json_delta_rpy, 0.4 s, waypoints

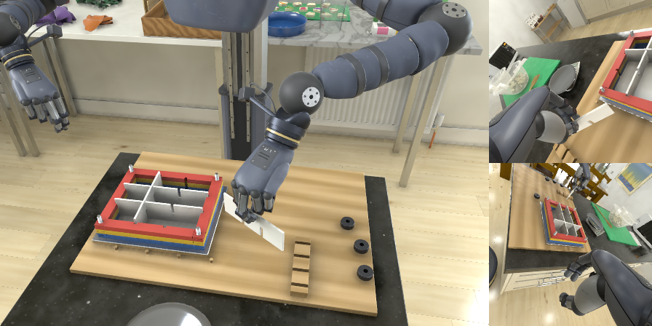R 441 -247 145, 0 1 -100, 42 91 1, 28, tips 14 25 124, 24 68 126, 7 68 125, -10 40 66, -22 39 59. L 527 270 127, 2 -1 -100, -95 32 -2, 0, tips 15 -40 124, 24 -52 126, 6 -54 125, -10 -42 56, -21 -38 54. Base. Camera 994 454 635, -72 -30 -62, -37 93 -2

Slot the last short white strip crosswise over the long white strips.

{"right": {"position": {"x": 0.6, "y": 0.3, "z": -0.2}, "thumb": {"thumb_x": 0.1, "thumb_y": -0.7, "thumb_z": 0.1}, "index": {"index_x": 1.0, "index_y": 0.1, "index_z": 0.0}, "middle": {"middle_x": 0.0, "middle_y": 0.1, "middle_z": 0.0}, "ring": {"ring_x": -0.1, "ring_y": 0.1, "ring_z": 0.1}, "little": {"little_x": 0.2, "little_y": 0.0, "little_z": 0.0}}, "left": {"position": {"x": -20.4, "y": -124.9, "z": 8.1}, "rotation": {"roll": -0.8, "pitch": -0.9, "yaw": -37.4}, "thumb": {"thumb_x": 3.3, "thumb_y": -21.1, "thumb_z": -9.6}, "index": {"index_x": -3.1, "index_y": 11.2, "index_z": -4.8}, "middle": {"middle_x": -0.9, "middle_y": 8.8, "middle_z": -4.6}, "ring": {"ring_x": -0.2, "ring_y": 0.6, "ring_z": 0.1}, "little": {"little_x": 0.6, "little_y": 0.0, "little_z": 0.4}}, "base": {"forward": 0.0, "left": 0.0, "turn_left": -0.1}}
